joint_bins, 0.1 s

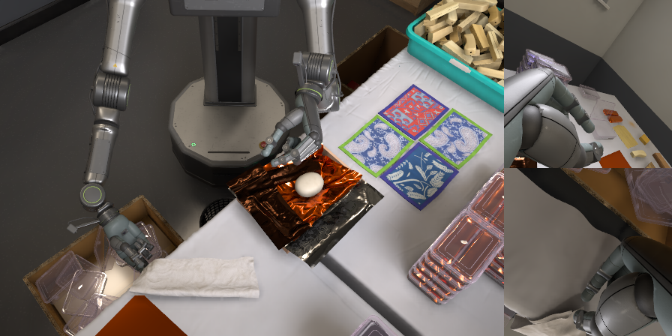R joints 46 16 30 92 -45 91, 917 -212 702, 70 66 28, 20 20 -96, 4, tips 18 39 148, 19 71 149, 7 52 88, -12 48 78, -25 47 71. L joints 45 12 110 15 -76 82, 797 128 1065, 55 -76 -34, -82 -57 -5, 5, tips 18 -39 148, 18 -73 149, 8 -52 88, -12 -48 78, -26 -46 71. Torso joints 596. Camera 1337 60 1842, -55 2 -84, 1 100 2

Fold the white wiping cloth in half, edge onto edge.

127 128 129 127 128 129 12 128 128 128 128 128 128 128 128 128 128 128 128 128 128 128 128 128 128 128 128 128 11 128 128 128 128 128 128 128 128 128 128 128 128 128 128 128 128
